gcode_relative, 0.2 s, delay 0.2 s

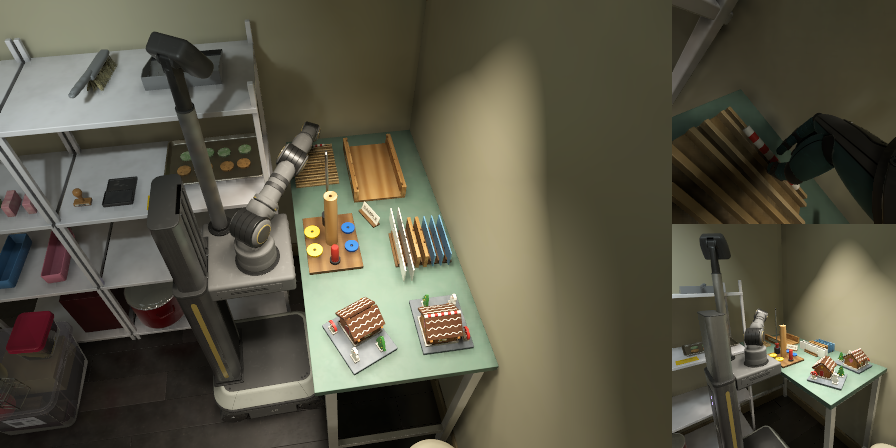R 320 599 885, 12 11 -99, 2 99 12, 6, tips 12 26 105, 13 53 106, 6 37 62. Base. Camera 176 -985 2243, 10 64 -77, 99 -17 -1

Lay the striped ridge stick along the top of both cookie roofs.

G91 G1 X0.0 Y0.0 Z0.0 A0.0 B0.0 C0.0 S6.5
